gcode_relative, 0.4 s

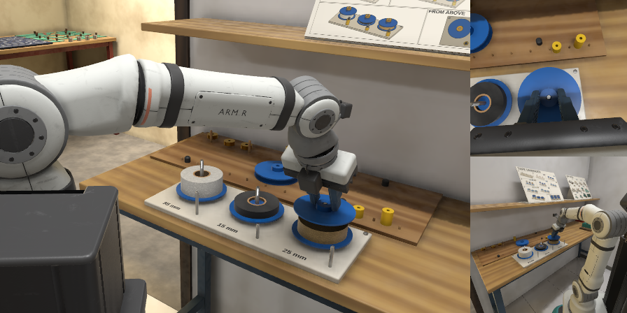R 264 -352 79, 38 -32 -87, -64 -77 0, 29. Base. Camera -397 -123 438, 92 -9 -38, -9 -100 3

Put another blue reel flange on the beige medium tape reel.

G91 G1 X0.2 Y-0.1 Z-15.4 A0.0 B0.0 C0.0 S43.0
